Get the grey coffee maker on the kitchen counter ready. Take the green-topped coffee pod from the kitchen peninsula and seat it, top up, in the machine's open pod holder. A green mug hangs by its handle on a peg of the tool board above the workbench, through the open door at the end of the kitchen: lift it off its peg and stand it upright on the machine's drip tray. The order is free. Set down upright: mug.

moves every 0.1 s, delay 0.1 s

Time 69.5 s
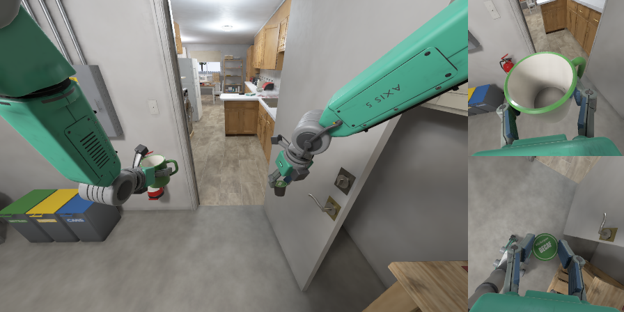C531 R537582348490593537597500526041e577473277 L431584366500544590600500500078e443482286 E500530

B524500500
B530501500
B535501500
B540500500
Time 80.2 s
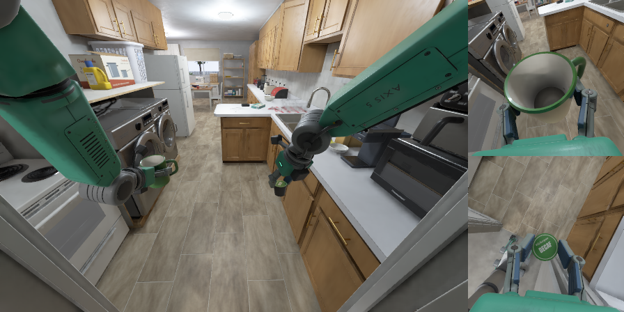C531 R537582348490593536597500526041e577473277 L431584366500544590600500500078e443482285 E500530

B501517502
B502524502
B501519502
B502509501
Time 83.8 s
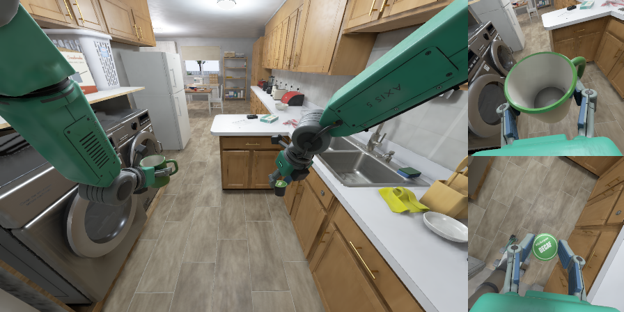C531 R537582347490593536597500526041e577473274 L431584365500544590600500500078e443481283 E500530

B524500500
B517499500
B510500500
B504500500
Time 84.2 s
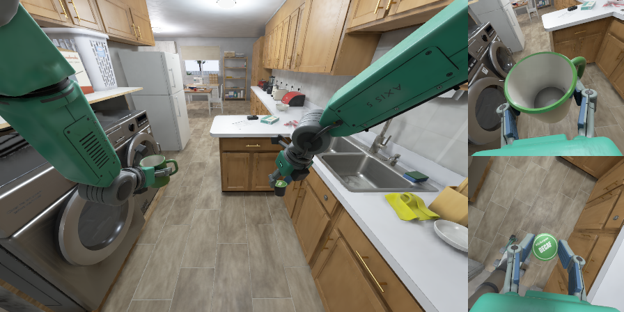C531 R537582347490593536597500526041e577473275 L431584365500544590600500500078e444481284 E500530

B502501496
B504501490
B507502483
B509503476
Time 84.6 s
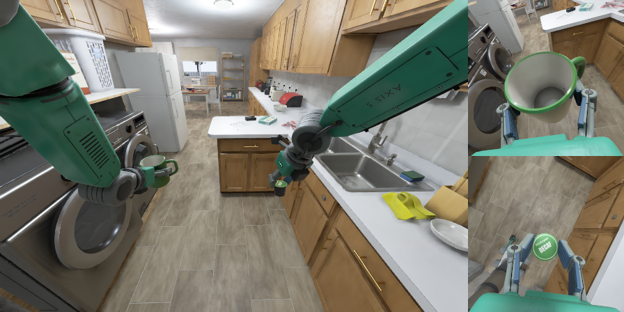C531 R537582348490593537597500526041e577473277 L431584366500544590600500500078e443482285 E500530

B512504469
B516504462
B519505456
B521505450
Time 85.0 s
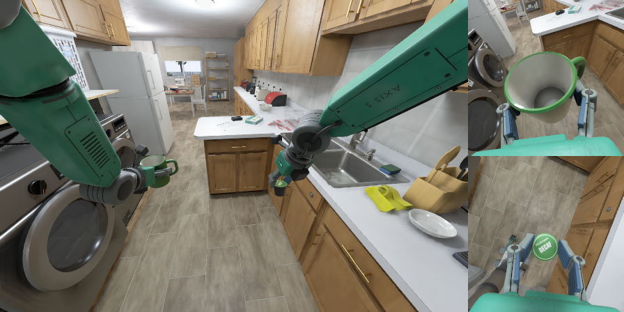C531 R537582348490593537597500526041e577473277 L431584366500544590600500500078e443482286 E500530

B523506444
B525506438
B527507433
B530507428
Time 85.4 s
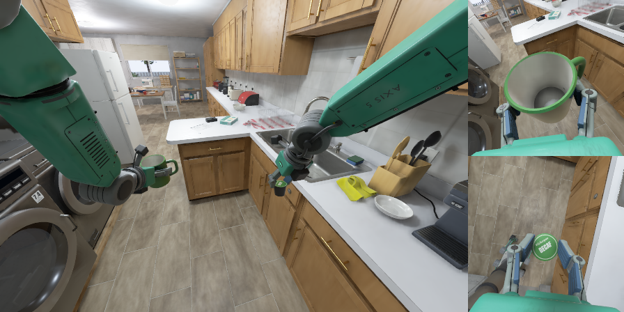C531 R537582348490593536597500526041e577473277 L431584366500544590600500500078e442482283 E500530

B532508424
B533508421
B534508418
B535508416
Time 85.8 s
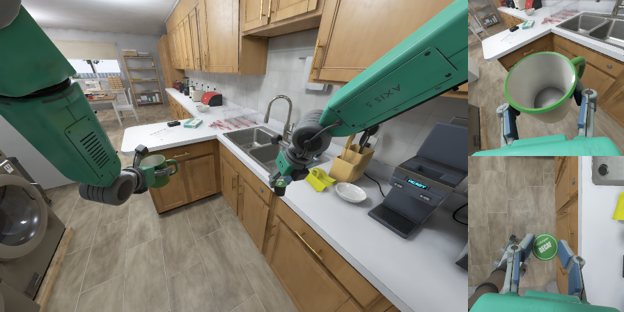C531 R537582348490593536597500526041e577473277 L431584366500544590600500500078e443482282 E500530

B535508414
B536508412
B536508412
B536508412
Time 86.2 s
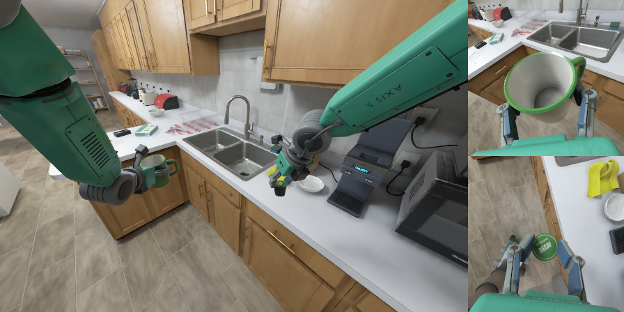C531 R538582348490593536597500526041e578473276 L431584366500544590600500500078e444482285 E500530

B536508413
B536509414
B535509416
B533508419
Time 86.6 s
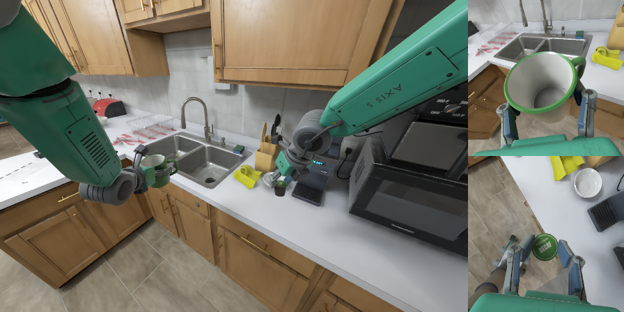C531 R537582348490593536597500526041e577473277 L431584366500544590600500500078e443482282 E500530

B532507422
B531507425
B529507429
B527507434
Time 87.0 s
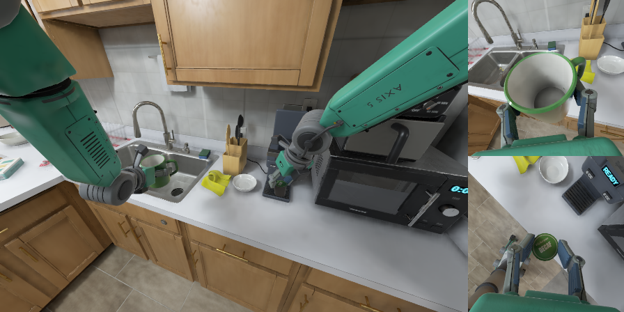C531 R538582348490593536597500526041e577473277 L431584366500544590600500500078e443482282 E500530

B525506439
B523506444
B520506451
B518505457
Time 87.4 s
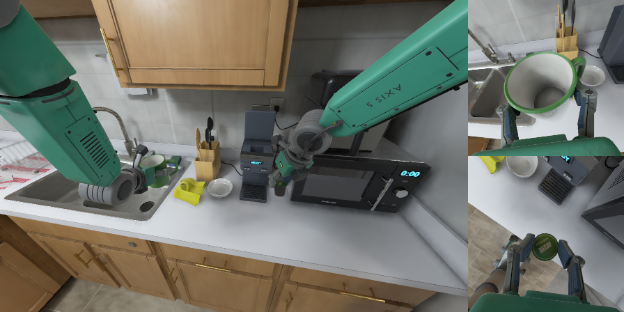C531 R537582347490593536597500526041e577473276 L431584366500544590600500500078e443482283 E500530

B515504463
B512503470
B509503477
B506502484
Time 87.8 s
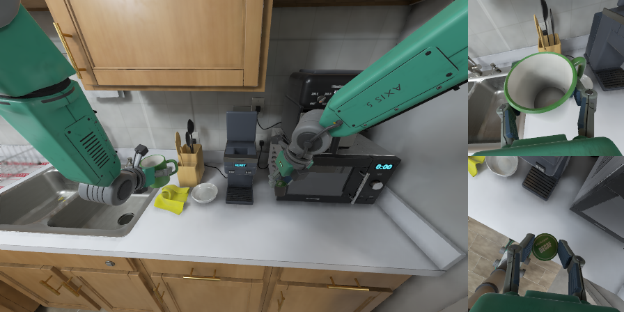C531 R537582347490593536597500526041e577473276 L431584366500544590600500500078e443482284 E500530

B503501491
hold
hold
hold
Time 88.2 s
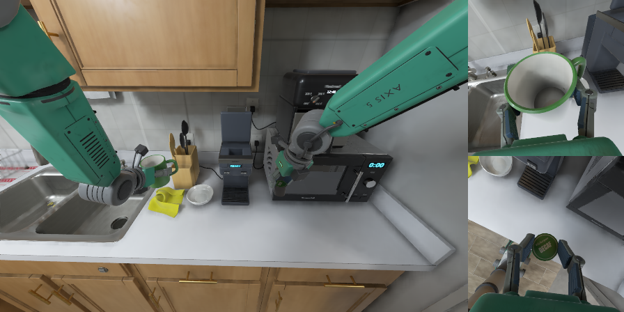C531 R537582348490593536597500526041e577473276 L431584366500544590600500500078e443482285 E500530

hold
hold
R497495507502501501500
R493490516505501501500
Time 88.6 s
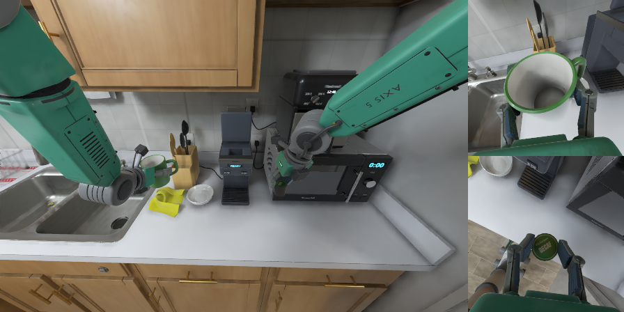C531 R537582349490592537597500525041e577473277 L431584366500544590600500500078e443482285 E500530

R488486527507502501500
R485484534509503502500e482507509
R484483535509503502500e480507509
R485484532509502502500e482507508
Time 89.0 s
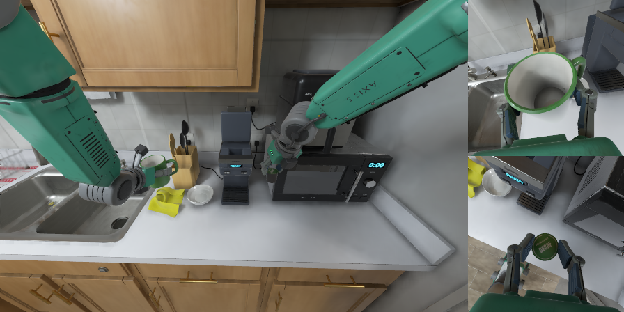C531 R532577360490588546597500522041e573474279 L431584366500544590600500500078e443482285 E500530

R489487524507502502500e486507507
R493491515505501501500
R497494507503501501500
hold
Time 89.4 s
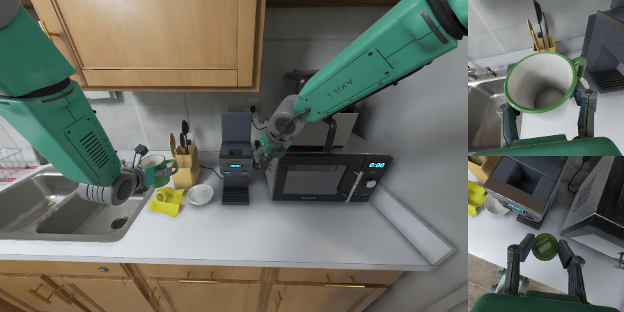C531 R527572370489584554598500520041e566476280 L431584366500544590600500500078e444482285 E500530

hold
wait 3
R503498498
hold
hold
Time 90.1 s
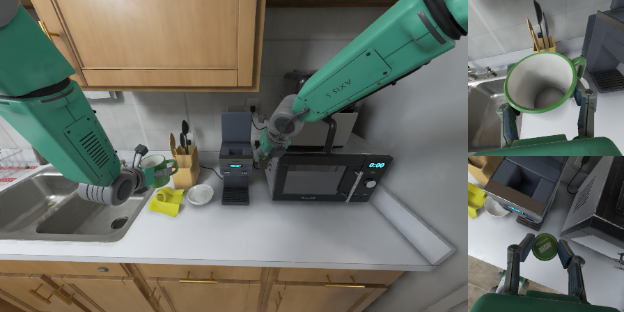C531 R528572370489584554598500520041e566476280 L431584366500544590600500500078e444481285 E500530

R501499498
hold
R500499499
R494496505
R486493513
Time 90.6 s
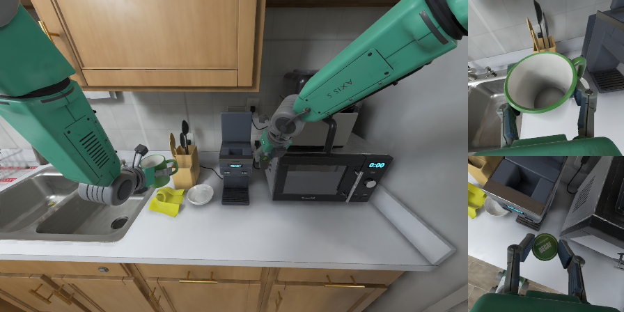C531 R527572371489584554598500520041e566476281 L431584366500544590600500500078e443482285 E500530

R479490523500501500500
R473489531501502500500
R471491535e484529526
R472494535e482533527
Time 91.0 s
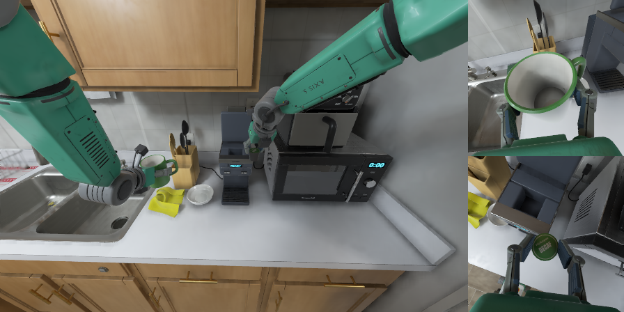C531 R518569382490584554598500518041e565482287 L431584366500544590600500500078e443482285 E500530

R473495534e482538527
R475496533e483543527
R479499527e487542524
R486502520e488535519
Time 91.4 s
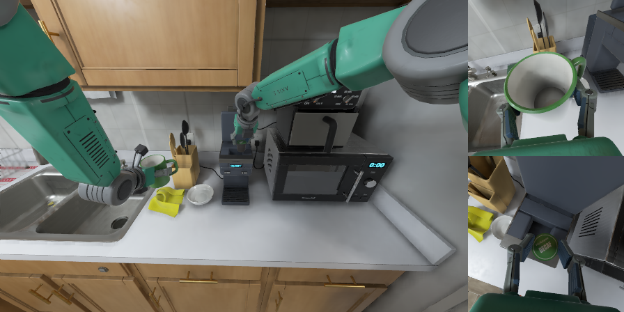C531 R507568396490584554598500518041e558496297 L431584366500544590600500500078e444481285 E500530

R493505511
R498508504
R500511500
R501512498500500500500
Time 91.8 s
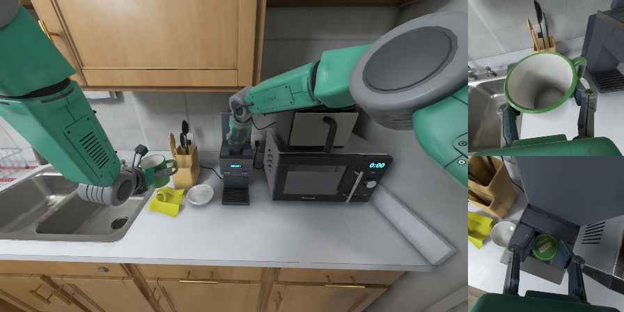C531 R504572401490583554598500518041e555506302 L431584365500544590600500500078e444482285 E500530

R501512498
R502512498
R502512497
R502511497
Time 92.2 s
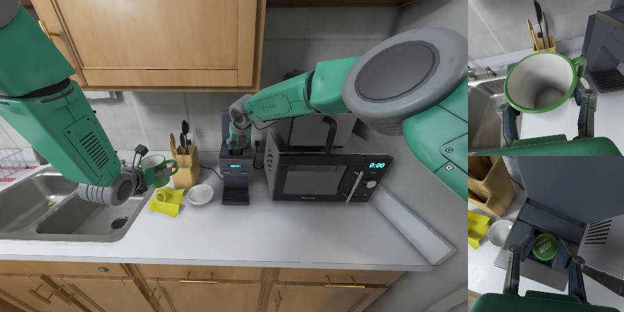C531 R504577401490583554598500518041e554508302 L431584365500544590600500500078e444481285 E500530

R501506498
hold
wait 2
R501500498500500501514
hold
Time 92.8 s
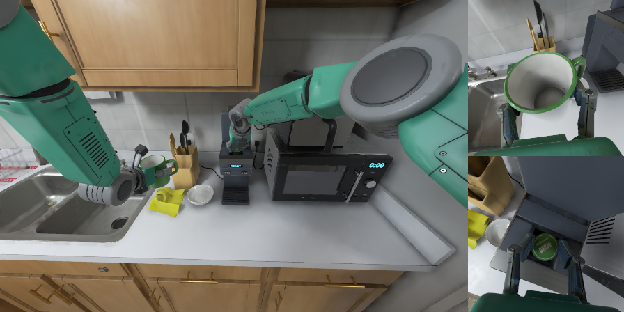C531 R504580401491583554598499518041e554509303 L431584366500544590600500500078e444482285 E500530

hold
hold
hold
hold
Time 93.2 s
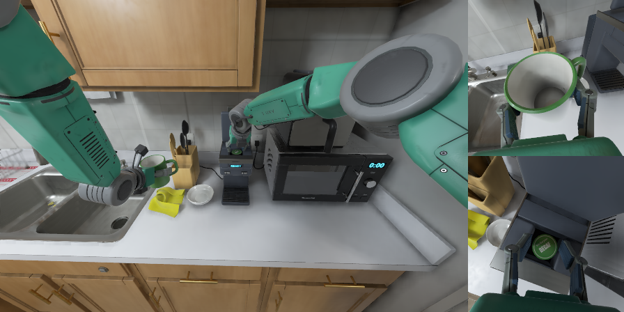C531 R504580401490583555598500518055e554509303 L431584366500544590600500500078e444482285 E500530

R502495497
R503486494
R506477488500500500500
R512474478e510472488
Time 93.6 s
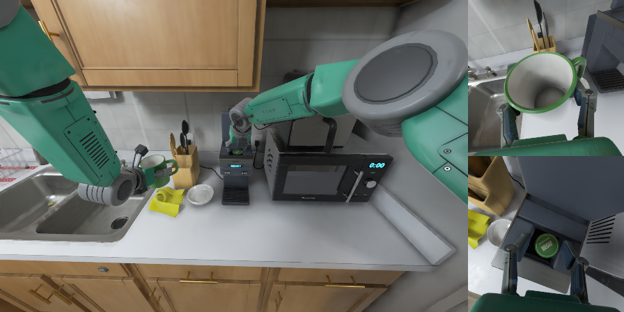C531 R504578401490583554598500518056e555508302 L431584366500544590600500500078e444482285 E500530

R520478469e516465483
R528486462e520463479
R532494458e521466478
R533497458e519468477
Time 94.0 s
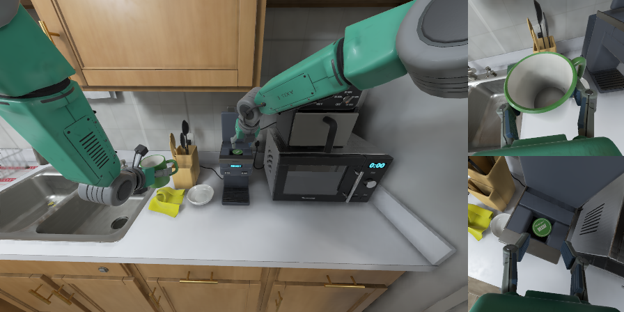C531 R511570390490583555598500518056e561492294 L431584366500544590600500500078e444481285 E500530

R532497458e517471476
R532497458e515474475
R531497459e514477475
R528497463e512481477
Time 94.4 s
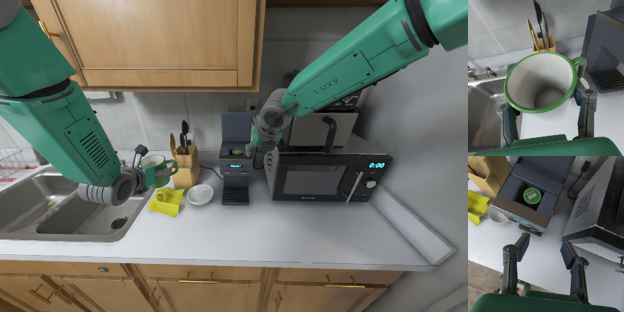C531 R524569373490583555598500518056e567477282 L431584366500544590600500500078e443482285 E500530

R523497469e510486482
R517498478e508492489
R511499486e506496495
Re504500501
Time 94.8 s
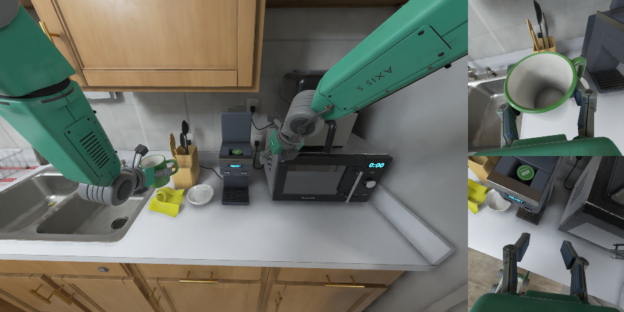C531 R534569360490583555598500518056e570469271 L431584366500544590600500500078e443482286 E500530

hold
hold
hold
hold
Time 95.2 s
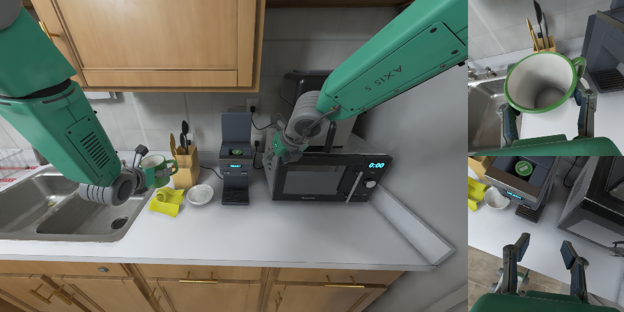C531 R534569359490583554598500518056e571469271 L431584366500544590600500500078e443482285 E500530

L509504498500501500500
L519511499500503500500e500510510
L530519500500505500500e500516514
L537524501499506501500e504521517
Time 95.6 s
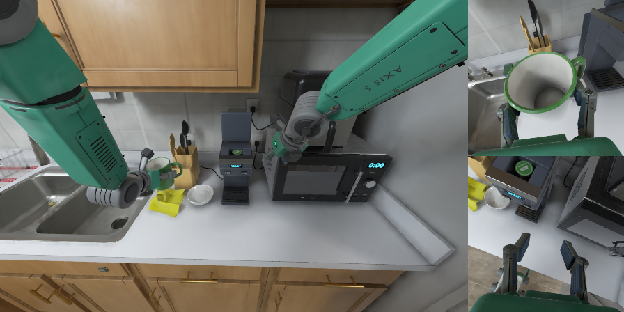C531 R534569359490583554598500518056e571469271 L436588366503544590600500497078e444484287 E500530

L542528501499507501500e503524519
L544528501499507500500e503525519
L544529501499507500500e499528520
L545529501499508500500e502529519
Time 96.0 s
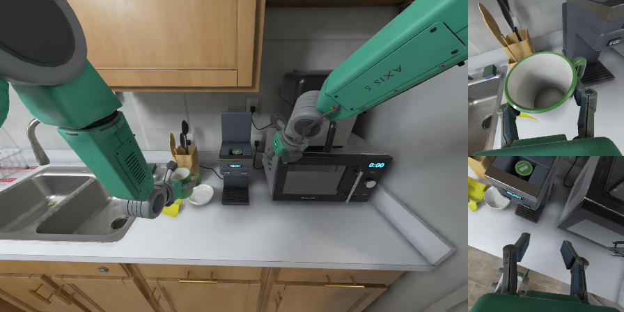C531 R534569359490583554598500518056e571469271 L453600367511546588599501488078e446492294 E500530

L544530500499508500500e500531519
L544529500499508500500e502533518
L544529501499507501500e500534517
L544528503499507501500e502535515
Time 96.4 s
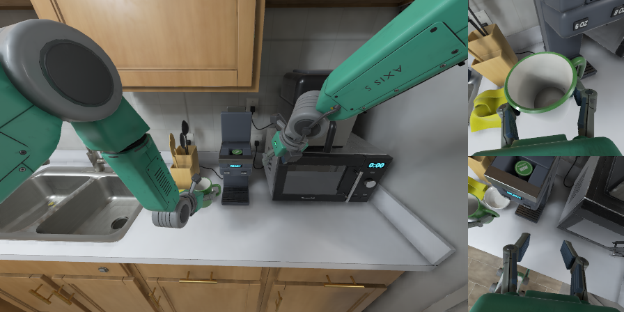C531 R534569359490583554598500518056e570469271 L474615368520547586597501476078e447508303 E500530

L542527508499507500500e499537515
R500498498 L539523513500506500500e502536512
L532517519500505500500e503532509
L526513523e498529508
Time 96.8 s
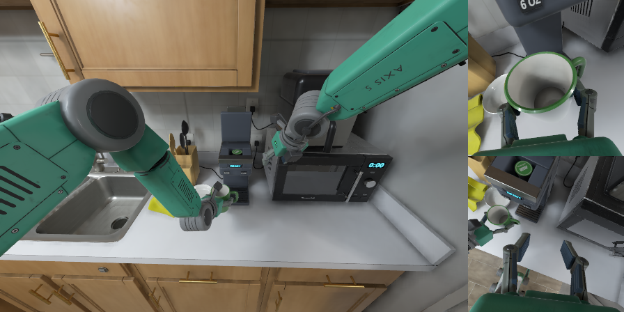C531 R534569359490583554598500518055e570469271 L489625373526548584595502469078e448519307 E500530

L520507528500502500500e498526507
L515504531
L513501533
L512501534
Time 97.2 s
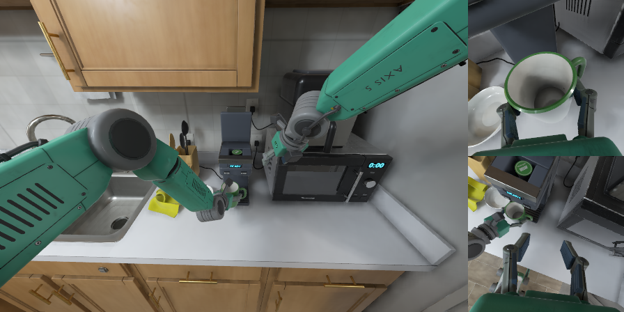C531 R534569359490583554598500518056e570469271 L497630385528548583594502467078e449530309 E500530

L511500533
L510500530e504527501
Re502504505 L507501522e499527502
L503504514
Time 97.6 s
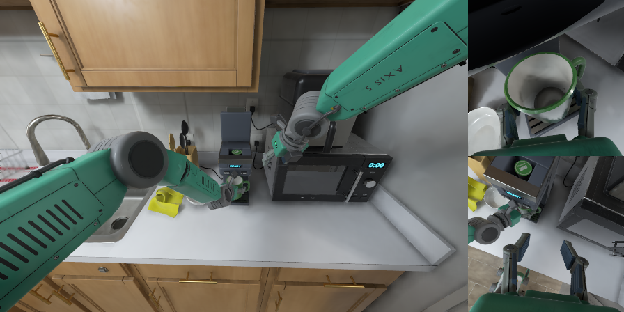C531 R534569359490583554598500518056e570469271 L502631399528549583594502467078e452539309 E500530

L500505506
L499505501
L499503498
L499499499
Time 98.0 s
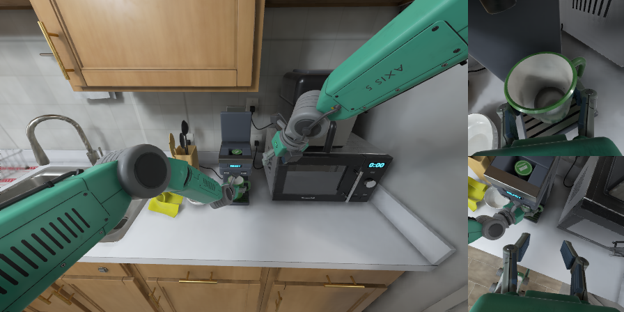C531 R534569359490583554598500518056e570469271 L503635402528548583594502467078e453546310 E500530

hold
hold
L499498498500500500526
hold
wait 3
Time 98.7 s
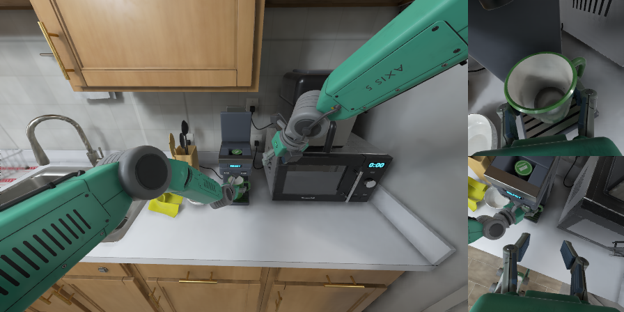C531 R534569359490583554598500518056e570469271 L503635402528548583594502467078e453546310 E500530

hold
hold
hold
L498498497
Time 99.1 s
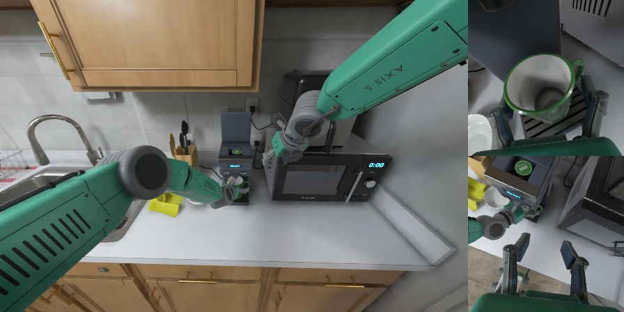C531 R534569359490583554598500518056e570469271 L503635402528548583594502467104e453546310 E500530

L496497490
L493495480
L489493470
L486491464
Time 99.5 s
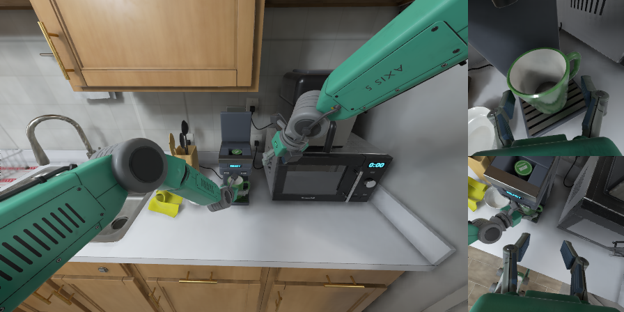C531 R534569359490583554598500518056e570469271 L501634395528548583594502467104e450540310 E500530

L484490462
L482489462e482478501
L479486461
L475482462
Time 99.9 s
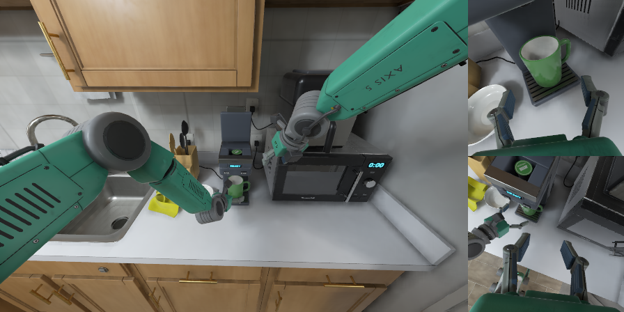C531 R534569359490583554598500518056e570469271 L495630381528548583594502467104e445532310 E500530

L473479462
L472478463
L474480466
L476482471
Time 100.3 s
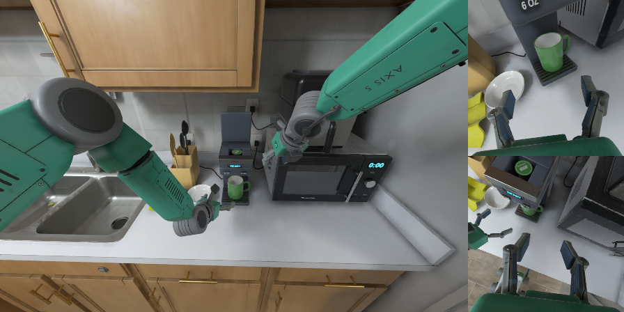C531 R534569359490583554598500518056e570469271 L484622366528548583594502467104e437520309 E500530

L482487478
L488490485
L494494493500500500500
hold
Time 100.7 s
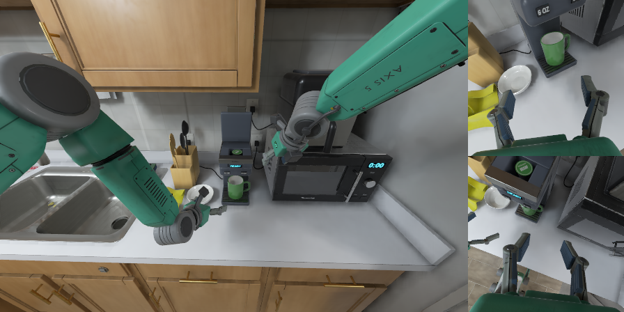C531 R534569359490583554598500518056e571469271 L478617358528548583594502467104e432513307 E500530

L499499499
hold
hold
hold
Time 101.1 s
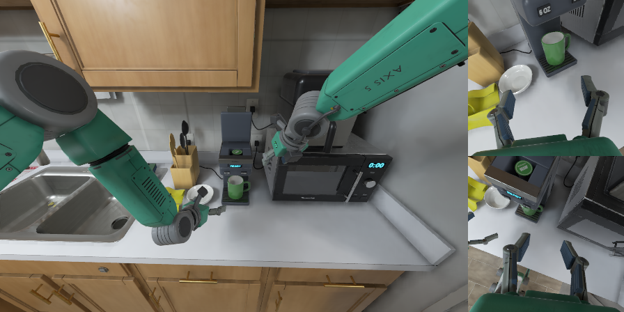C531 R534569359490583554598500518056e570469271 L477617358528549583594502467104e431512307 E500530

hold
hold
hold
hold
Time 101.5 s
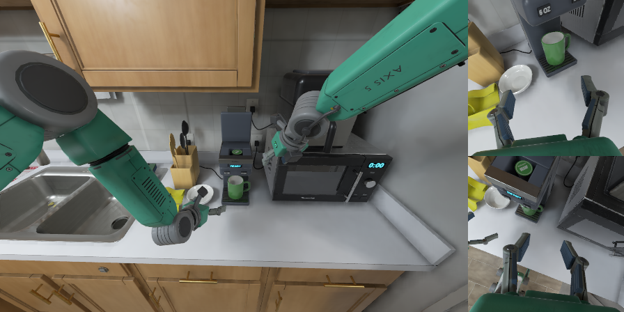C531 R534569359490583554598500518056e570469271 L477617358528549583594502467104e431512307 E500530

hold
hold
hold
hold
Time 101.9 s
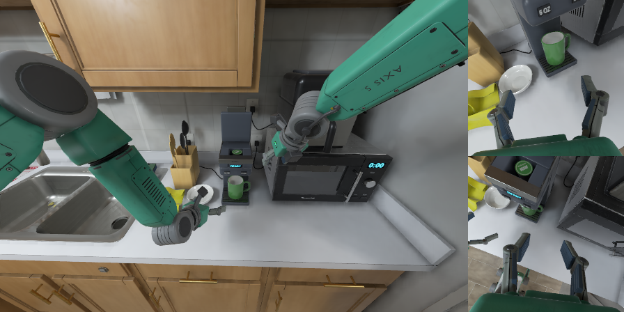C531 R534569359490583554598500518056e570469271 L477617358528549583594502467104e431512307 E500530

done
